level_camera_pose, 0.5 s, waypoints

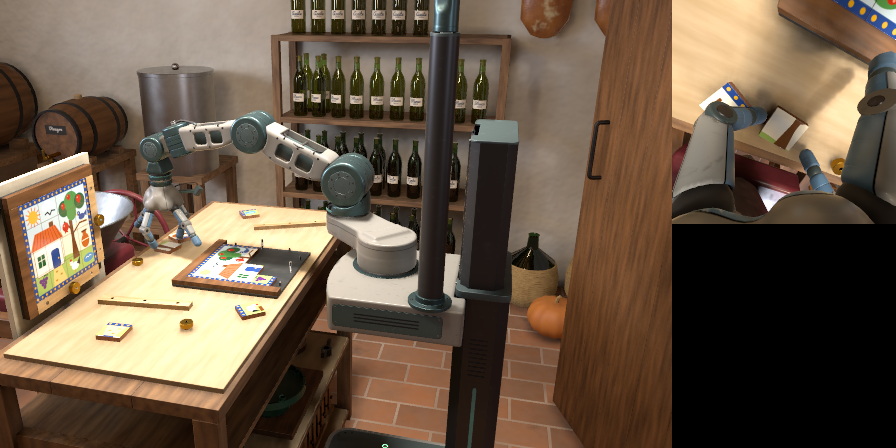R -475 643 1606, 0 100 0, -58 0 -82, 69, tips 0 -43 158, 124 0 138, 0 45 157, -124 0 138. Base. Camera 1510, 0 35 94, 100 0 0
R381661651500600500442500418069t500500500i500500500m500500500r500500500 B500500500

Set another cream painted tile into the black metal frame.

R381666651500600500442500418053t500510500m500493500r501500500
